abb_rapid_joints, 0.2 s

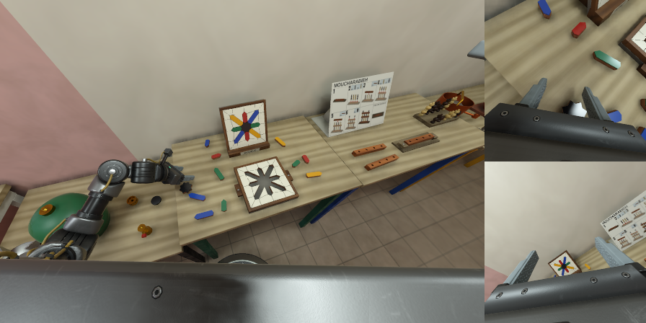R joints 59 117 -35 144 -21 -10 -33, 421 -413 1367, 95 26 -16, 18 -90 -41, 110. L joints 15 35 -12 106 -70 -38 -119, 523 269 852, 49 -37 -79, -60 -80 0, 69. Torso joints 801. Base. Head 1 53. Camera 125 1 1488, 59 1 -80, 2 -100 0
T_ROB_R: MoveAbsJ [59.3,117.1,-35.1,143.8,-21.3,-9.7,-33.2], vmax, fine, tool0;
T_ROB_R: g_MoveTo 110.0;
T_ROB_L: MoveAbsJ [15.2,35.1,-12.0,105.8,-69.8,-37.6,-119.3], vmax, fine, tool0;
T_ROB_L: g_MoveTo 69.0;
Set_torso [800.6];
Set_base [0.0,0.0,0.0];
Set_head [1.0,53.5];

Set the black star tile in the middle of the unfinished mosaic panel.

T_ROB_R: MoveAbsJ [59.3,117.2,-35.1,143.9,-21.3,-9.7,-33.2], vmax, fine, tool0;
T_ROB_L: MoveAbsJ [10.1,39.3,-13.0,113.1,-67.0,-37.4,-115.7], vmax, fine, tool0;
T_ROB_L: g_MoveTo 66.0;
Set_base [0.2,0.0,0.0];
